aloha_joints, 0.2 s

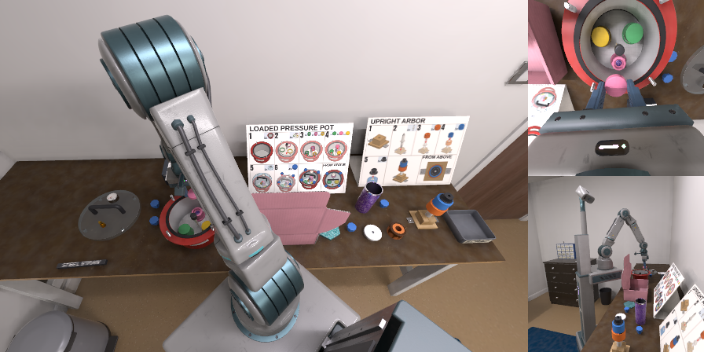R joints 4 26 -8 126 10 23 18, 481 -79 175, 8 -1 -100, 61 79 4, 39. Torso joints 592. Base. Head -47 50. Camera -7 94 821, 43 -47 -77, -73 -68 1
[0.070, 0.446, -0.143, 2.200, 0.169, 0.410, 0.311, 0.35, 0.592, 0.000, 0.000, 0.000, -0.819, 0.873]

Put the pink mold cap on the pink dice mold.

[0.045, 0.510, -0.128, 2.150, 0.162, 0.464, 0.359, 0.26, 0.592, 0.000, 0.000, 0.000, -0.820, 0.873]
